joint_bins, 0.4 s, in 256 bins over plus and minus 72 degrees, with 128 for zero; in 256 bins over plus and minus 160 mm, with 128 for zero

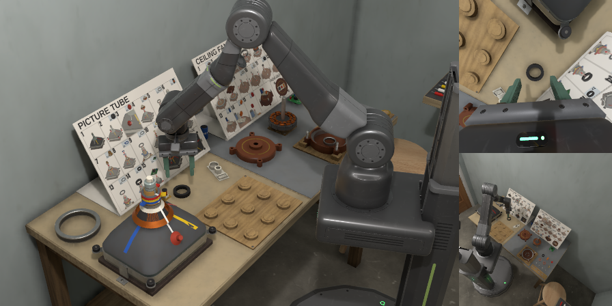R joints -2 54 82 1 44 -107, 590 -49 81, -1 1 -100, 95 31 -1, 61. Torso joints 493. Base. Camera 152 1361 1198, 16 -80 -58, -98 -20 0

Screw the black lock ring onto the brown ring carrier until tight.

129 133 128 127 124 126 140 128 128 128 128
